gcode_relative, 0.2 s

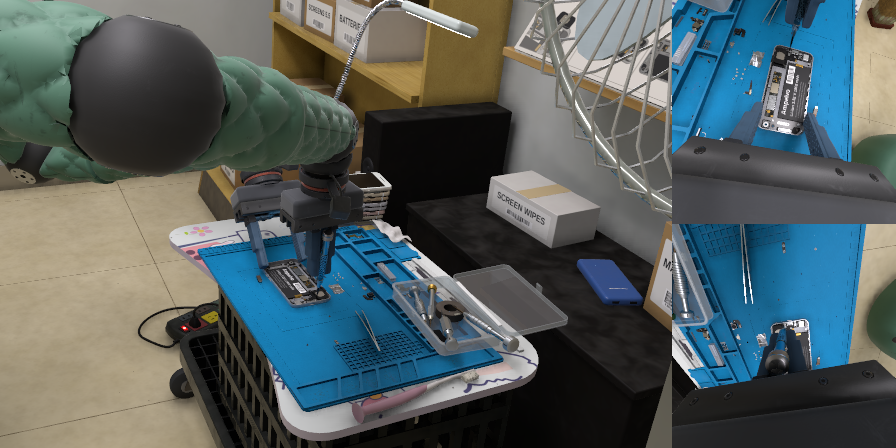R 775 -3 68, 1 0 -100, -92 -38 -1, 10. L 729 105 24, 22 -64 -74, -94 -33 1, 57. Base. Camera 645 -1005 618, 14 89 -43, 99 -12 6

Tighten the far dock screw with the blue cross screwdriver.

T1 G91 G1 X-0.7 Y-0.1 Z-0.1 A0.1 B0.0 C-8.4 S0.3
T2 G91 G1 X0.0 Y0.0 Z0.0 A0.0 B0.0 C0.0 S56.7
